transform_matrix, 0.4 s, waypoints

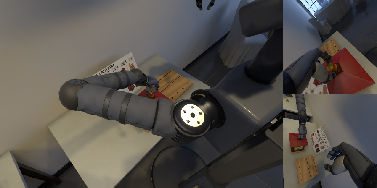R 481 -251 1459, 0 0 -100, 57 82 0, 20, tips 15 30 124, 21 64 126, 4 65 125, -12 65 121, -27 67 109. L 406 96 1090, 0 1 -100, -20 98 1, 36, tips 15 -21 124, 23 -72 125, 6 -73 125, -10 -40 66, -21 -39 59. Base. Camera -34 435 1795, 52 -32 -79, -53 -85 0
right matrix: -0.821 0.571 -0.001 0.481 0.571 0.821 0.001 -0.251 0.002 0.000 -1.000 1.459; gripper: 0.020; thumb: 0.015 0.030 0.124; index: 0.021 0.064 0.126; middle: 0.004 0.065 0.125; ring: -0.012 0.065 0.121; little: -0.027 0.067 0.109
left matrix: -0.980 -0.197 -0.001 0.406 -0.197 0.980 0.007 0.096 0.000 0.007 -1.000 1.090; gripper: 0.036; thumb: 0.015 -0.021 0.124; index: 0.023 -0.072 0.125; middle: 0.006 -0.073 0.125; ring: -0.010 -0.040 0.066; little: -0.021 -0.039 0.059
base: 0.000 0.000 0.000

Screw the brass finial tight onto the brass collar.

right matrix: -0.821 0.571 0.000 0.481 0.571 0.821 0.001 -0.251 0.001 0.000 -1.000 1.459
left matrix: -0.793 -0.610 -0.007 0.404 -0.610 0.793 0.002 0.097 0.005 0.006 -1.000 1.089; gripper: 0.037; middle: 0.006 -0.072 0.125; little: -0.022 -0.039 0.059
